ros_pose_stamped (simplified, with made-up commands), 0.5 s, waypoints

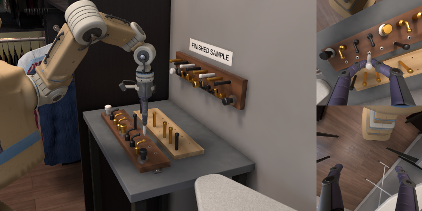R 323 -123 1105, 0 0 -100, 0 100 0, 126, tips 0 -74 146, 0 74 147. L 266 494 959, 0 -1 -100, -65 76 -1, 6, tips 0 11 146, 0 -11 146. Base. Camera 919 -323 1423, -55 75 -36, 81 59 1
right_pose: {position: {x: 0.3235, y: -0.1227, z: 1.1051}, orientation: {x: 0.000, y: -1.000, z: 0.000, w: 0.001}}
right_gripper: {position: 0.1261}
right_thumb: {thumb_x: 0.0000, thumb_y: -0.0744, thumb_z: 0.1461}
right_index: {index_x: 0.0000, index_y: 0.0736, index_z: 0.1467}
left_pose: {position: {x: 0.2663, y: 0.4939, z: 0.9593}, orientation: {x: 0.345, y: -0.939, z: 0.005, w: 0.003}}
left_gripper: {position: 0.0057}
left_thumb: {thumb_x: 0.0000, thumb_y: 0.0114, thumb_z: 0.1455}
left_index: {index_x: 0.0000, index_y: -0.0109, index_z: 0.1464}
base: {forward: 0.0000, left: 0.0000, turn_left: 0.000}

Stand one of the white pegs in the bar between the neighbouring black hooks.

right_pose: {position: {x: 0.3237, y: -0.1226, z: 1.1050}, orientation: {x: 0.000, y: -1.000, z: -0.001, w: 0.001}}
left_pose: {position: {x: 0.2672, y: 0.4941, z: 0.9383}, orientation: {x: 0.345, y: -0.939, z: 0.005, w: 0.002}}
left_gripper: {position: 0.0000}
left_thumb: {thumb_x: 0.0000, thumb_y: -0.0052, thumb_z: 0.1372}
left_index: {index_x: 0.0000, index_y: 0.0141, index_z: 0.1329}
